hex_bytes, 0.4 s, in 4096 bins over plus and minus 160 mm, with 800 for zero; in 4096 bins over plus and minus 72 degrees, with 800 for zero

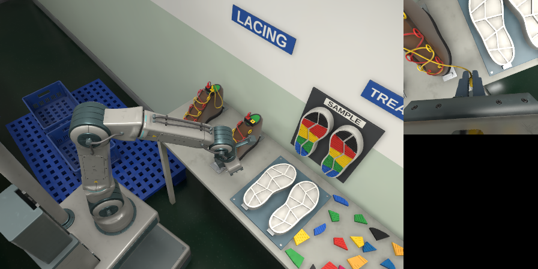R 110 893 540, 26 95 17, 38 6 -92, 7. Camera 1034, 0 79 61, 100 0 0

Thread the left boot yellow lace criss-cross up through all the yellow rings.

C7A87D59486D939960FFF
